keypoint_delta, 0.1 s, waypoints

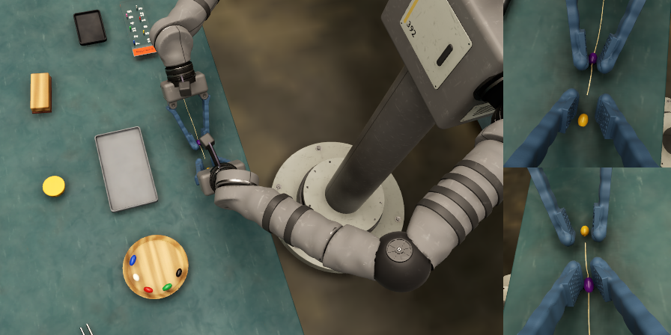R -5 1179 562, 28 68 -68, -92 0 -39, 9. L 18 1179 506, -22 80 56, 93 0 37, 20. Camera 1203, 9 92 39, 99 -10 0

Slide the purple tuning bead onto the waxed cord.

R499500500496500498504500501 L498504500496487514496487515
